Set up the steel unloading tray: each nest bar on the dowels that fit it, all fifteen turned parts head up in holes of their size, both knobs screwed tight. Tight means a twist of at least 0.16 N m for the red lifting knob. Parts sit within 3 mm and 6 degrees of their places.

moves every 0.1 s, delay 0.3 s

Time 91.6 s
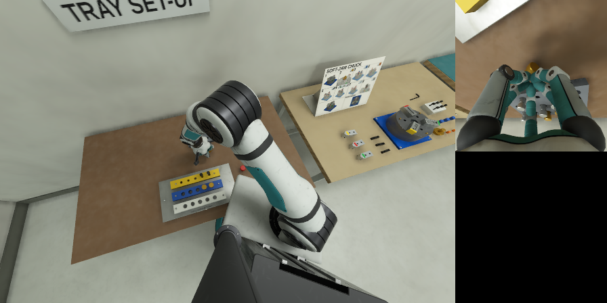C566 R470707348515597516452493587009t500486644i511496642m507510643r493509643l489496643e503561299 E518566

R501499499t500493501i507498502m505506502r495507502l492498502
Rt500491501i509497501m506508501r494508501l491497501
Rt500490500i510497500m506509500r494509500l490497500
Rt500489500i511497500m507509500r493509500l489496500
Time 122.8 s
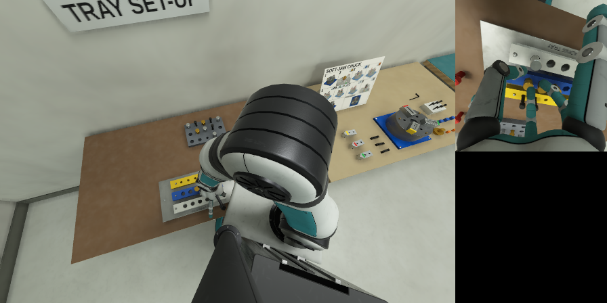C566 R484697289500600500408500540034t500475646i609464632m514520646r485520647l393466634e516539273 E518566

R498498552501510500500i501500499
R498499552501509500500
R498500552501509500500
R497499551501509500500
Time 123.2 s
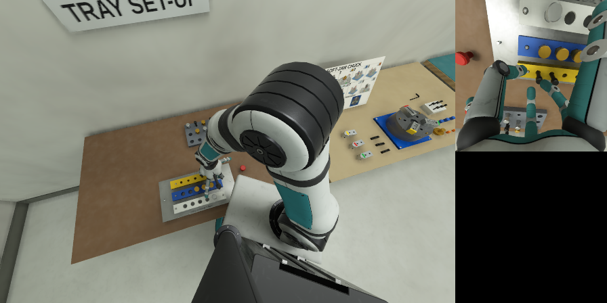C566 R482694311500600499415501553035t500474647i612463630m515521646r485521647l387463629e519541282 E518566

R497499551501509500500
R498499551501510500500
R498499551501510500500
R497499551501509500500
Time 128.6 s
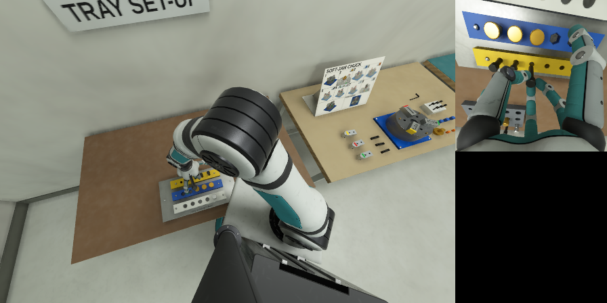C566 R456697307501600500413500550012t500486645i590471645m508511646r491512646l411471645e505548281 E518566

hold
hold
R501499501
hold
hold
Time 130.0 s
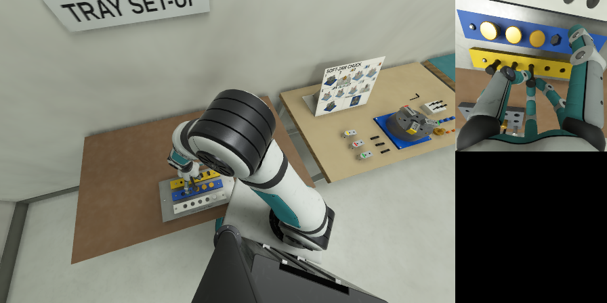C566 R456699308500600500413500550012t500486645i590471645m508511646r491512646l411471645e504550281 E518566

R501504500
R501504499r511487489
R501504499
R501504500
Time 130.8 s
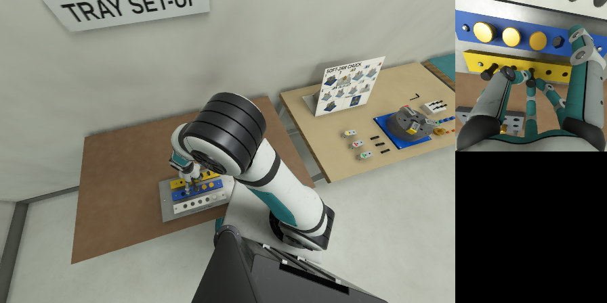C566 R456704308500600500413500550012t500486645i590471645m508511646r492512646l411471645e501553283 E518566

Rt500500499m500501499r500501499
R501500499t500499499m501501499
Rt500496499m503503499r498503500
Rt500496500m503504500
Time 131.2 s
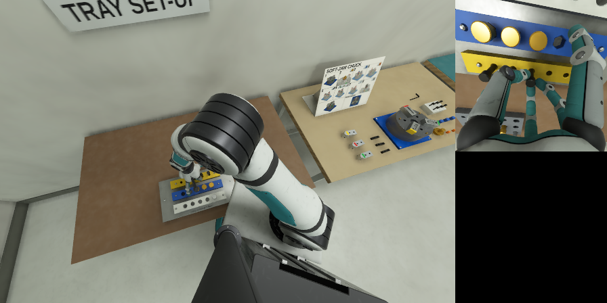C566 R456704308500600500413500550016t500484646i590471645m509513646r490513646l411471645e501553283 E518566

Ri505498497l494498497
R501499500t500498501i513496493r498502501l486495492
R502489501t500495501i513496492m503504501r497505501l484495490
R502476504500501500500t500495501i513496491l486495490
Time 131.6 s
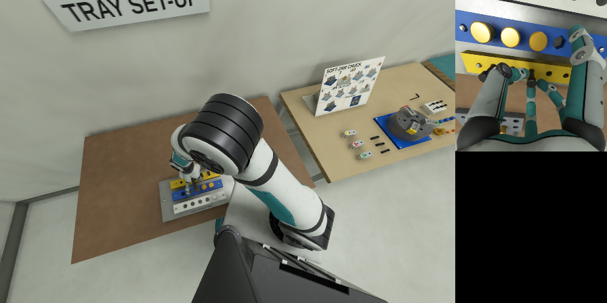C566 R456705307500600500413500550024t500480645i591470644m512516646r489516646l410471644e501553283 E518566

R507475517500504500500i511496491r498503500l489497492
R514485535500508500500l493498494
R518494546500510500500t500499500i506498495r499501500l496499496
R518498549500510500500l498499498
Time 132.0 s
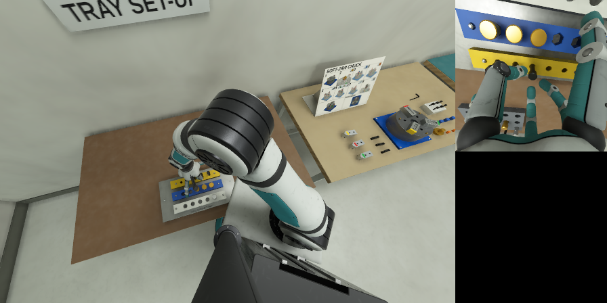C566 R457698309500600500414500551033t500476647i605466636m514520647r486520647l393465634e504550282 E518566

R518499549500510500500
R518499548501511500500
R519499548501511500500
R519499548501510500500
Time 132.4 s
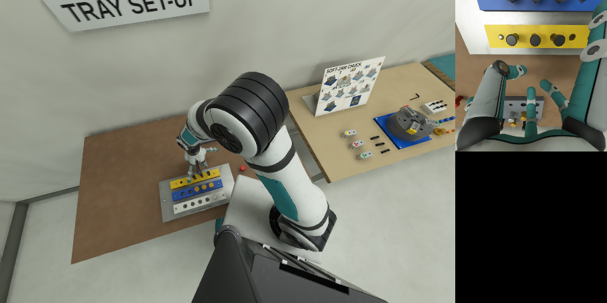C566 R465696331500600499423500564035t500474647i613463629m515520647r485521647l387463629e510551292 E518566

R518499548500510500500
R518499547500510500500
R518499547501511499500
R518499547501511499500
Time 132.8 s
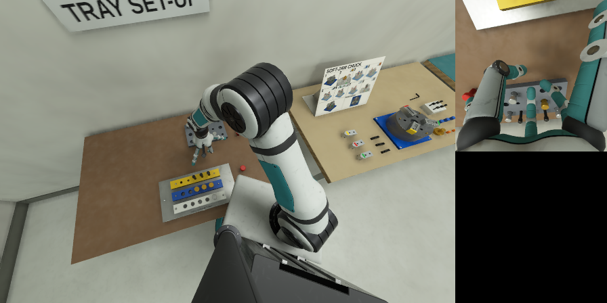C566 R472696350500600500433500574035t500474647i613463629m515520647r485521647l387463629e513553300 E518566

R515503540501509500500
R512508530501506500500
R507508517501503500500
hold
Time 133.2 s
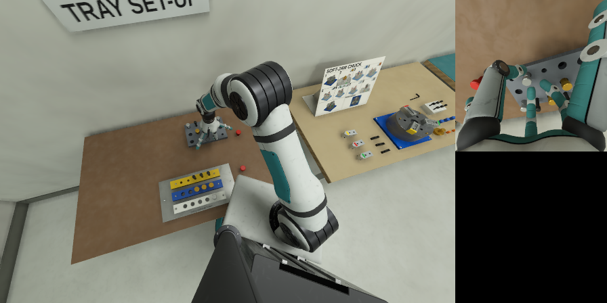C566 R480697372500600499447500585035t500474647i613463629m515520647r485521647l387463629e518561312 E518566

R501499499
hold
hold
hold
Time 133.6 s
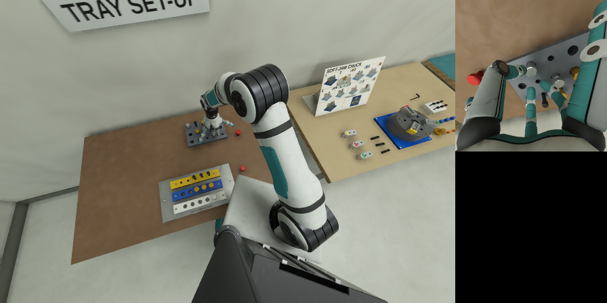C566 R482699377500600500449500586035t500474647i613463629m515520647r485521647l387463629e519564314 E518566

hold
R500499497
hold
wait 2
R501507499
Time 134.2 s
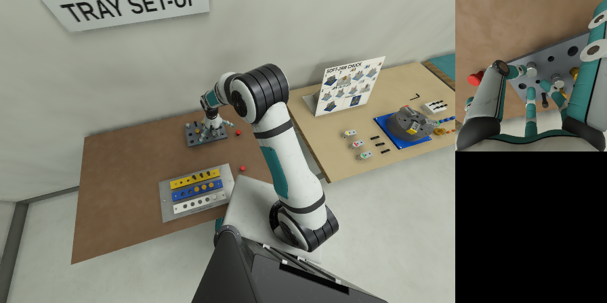C566 R481699377500600500449500586035t500474647i613463629m515520647r485521647l387463629e519564314 E518566

R500516499
R500519499
R500516499t500502500m499498500r501498500
R501509499t500505500m497496500r503496500
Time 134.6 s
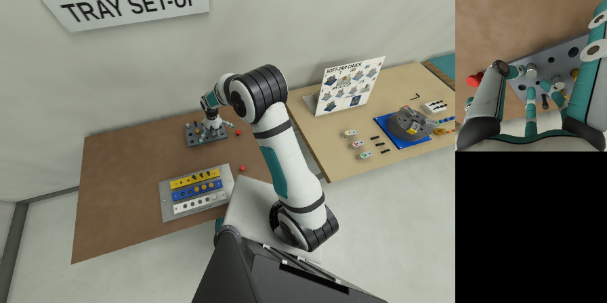C566 R481703377500600500449500586035t500474647i613463629m515520647r485521647l387463629e518566316 E518566

Rt500505500m497496500r503496500
R501500499t500505500m497496500r503496500
Rm499498500
R500500499t500506497i498501502m496495497r504495497l501501501
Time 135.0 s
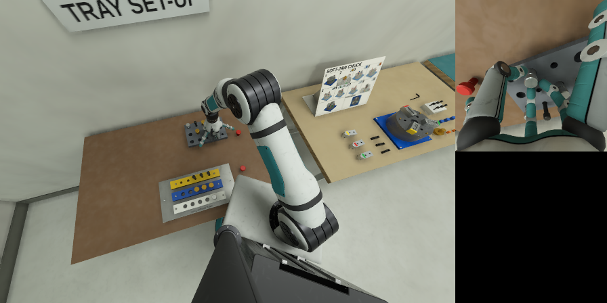C566 R481707377500600500449500586029t500478647i613463629m513518647r487519647l387463629e517569317 E518566

Rt500513492i494502505m492489493r507490493l506502505
Rt500517490i494502505m490486491r510487491
R501496499t500518489i494502505m489486490r510486491l506502505
R501486499t500519488i494502505m488484489r511485490l506502505
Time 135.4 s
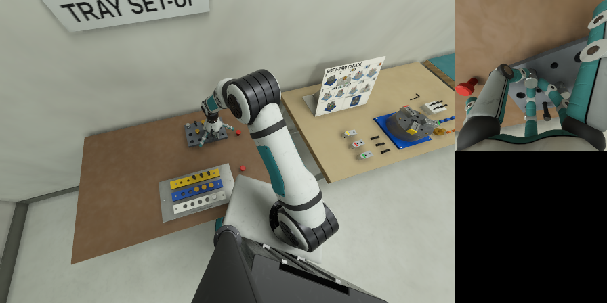C566 R481708377500600500449500586020t500482646i611464631m511515646r489515646l389464631e517570317 E518566

R501475497i494502505l506502505
R500465487500498500500i494502504l506502504
R499460475500495500500i494502504m489485489l506502504
R498466463500493500500i494502504l507502504
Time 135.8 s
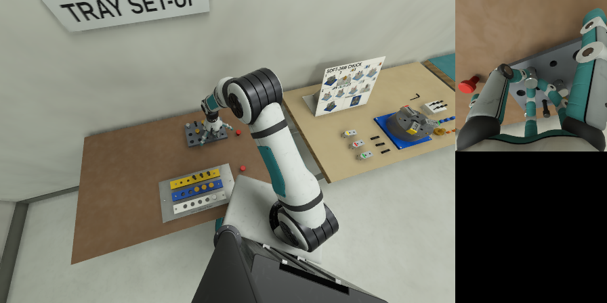C566 R481704377500600500449500586019t500483645i604466636m510514646r489514646l396466636e517568316 E518566

R498477454500493500500i493502504r511486490l507502504
R497486449499493500500i494502503l507502504
R497491447499493500500l506502503
R497496446500492500500i496501502
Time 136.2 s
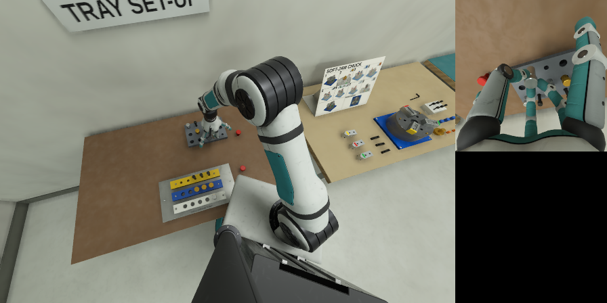C566 R480690365500600501443499582019t500483645i597468641m510514646r489514646l403469641e520555307 E518566

R497498446500492500500
R497498446499493500500
R497498446499493500500
R497499446499493500500
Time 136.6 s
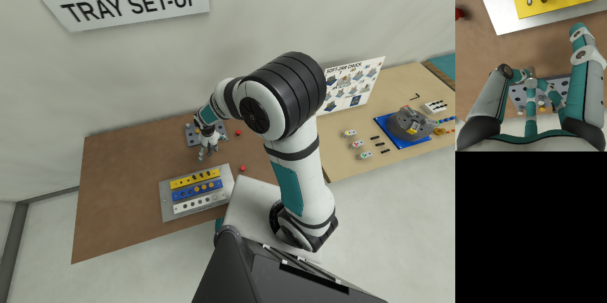C566 R479687339500600501433499574019t500483645i590470645m510514646r489514646l410471645e521544292 E518566

R498499446499493500500
R498499447499492500500
R497500447500492500500
R497503447500493500500
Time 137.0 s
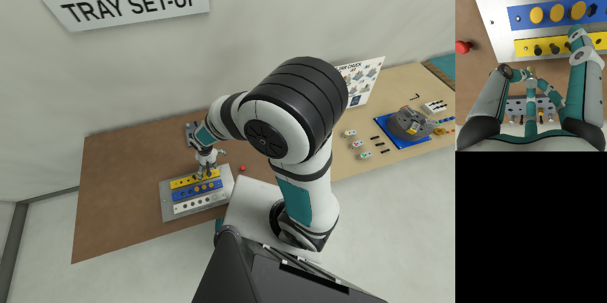C566 R477687319500600500426500567019t500483645i590470645m510514646r489514646l410471645e521540283 E518566

R497506447499493500500
R497512449499493500500
R498518454499493500500
R499524468499494500500
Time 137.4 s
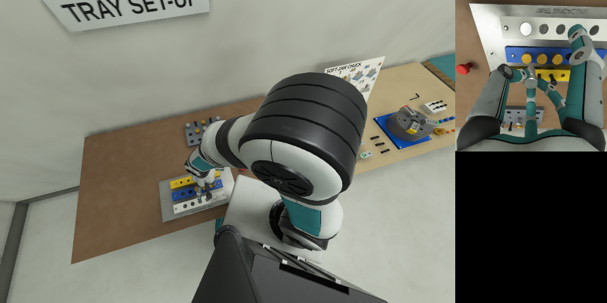C566 R475689293500600501418500557019t500483645i590470645m510514646r489514646l410471645e519537271 E518566

R499525484499496501500
R500516494499498501500
hold
hold
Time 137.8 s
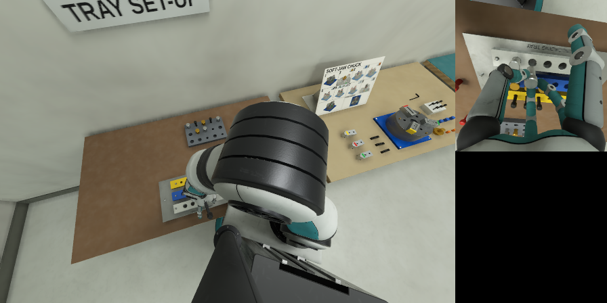C566 R474699279500600501413500550019t500483645i590470645m511514646r489514646l410471645e510541268 E518566

hold
hold
hold
R501500501
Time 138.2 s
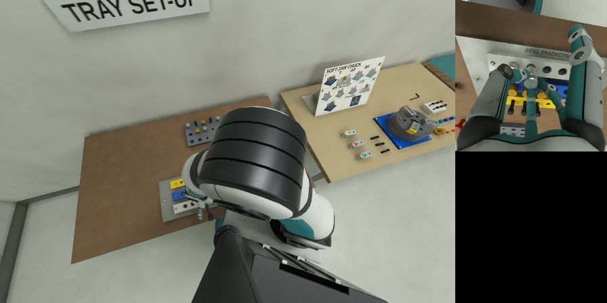C566 R474700279500600500413500550019t500483645i590470645m511514646r489514646l410471645e509542268 E518566

R501500502
hold
hold
hold
R501500499
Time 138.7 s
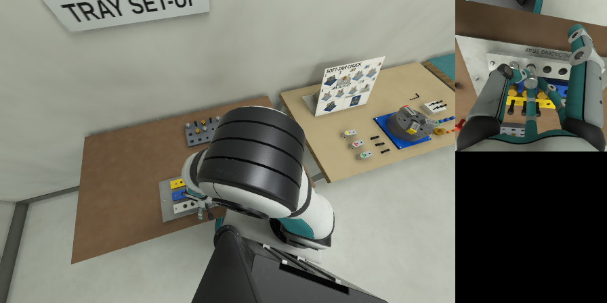C566 R474700279500600500413500550019t500483645i590470645m511514646r489514646l410471645e509542268 E518566

R501501499
R501503499
R502504499
R502504500
R501504500
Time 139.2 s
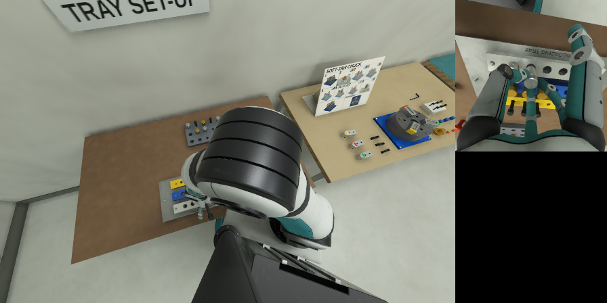C566 R474701279500600500413500550019t500483645i590470645m511514646r489514646l410471645e508542268 E518566

R501504500
R501504500
R501504500
R501504500
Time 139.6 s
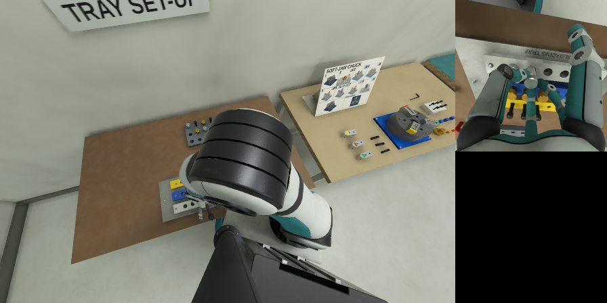C566 R474703279500600500413500550019t500483645i590470645m511514646r489514646l410471645e506544269 E518566

R501503500
R501503500
R501504500t500510495m494492495r506493496
Rt500499500m500499500r500499500
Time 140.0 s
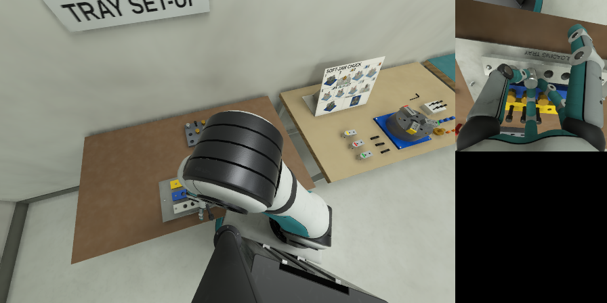C566 R474706279500600500413500550019t500483645i590470645m511514646r489514646l410471645e504546269 E518566

R501500500m500501500r500501500
R501500500m500501500r500501500
Rt500500499m500501499r500501499
Rm501501499r499501499
